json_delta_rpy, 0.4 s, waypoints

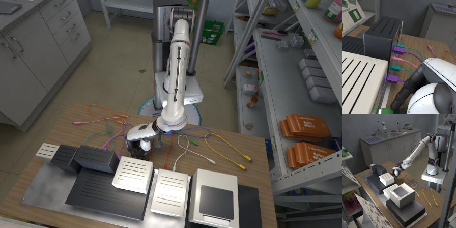R 568 -316 52, 35 -18 -92, -55 -84 -4, 0, tips 12 58 173, 26 69 176, 9 63 95, -14 58 84, -31 58 76. Base. Camera 866 -270 810, -54 18 -82, 23 97 5

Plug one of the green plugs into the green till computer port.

{"arm": {"position": {"x": 2.1, "y": 0.1, "z": -0.2}, "rotation": {"roll": 0.3, "pitch": -0.3, "yaw": 0.0}, "grip": 0.07, "thumb": {"thumb_x": 10.9, "thumb_y": -14.9, "thumb_z": 3.9}, "index": {"index_x": -2.9, "index_y": 17.1, "index_z": 2.4}, "middle": {"middle_x": 0.0, "middle_y": -1.0, "middle_z": 10.0}, "ring": {"ring_x": 0.0, "ring_y": -1.2, "ring_z": 5.7}, "little": {"little_x": 0.2, "little_y": -1.4, "little_z": 5.4}}}
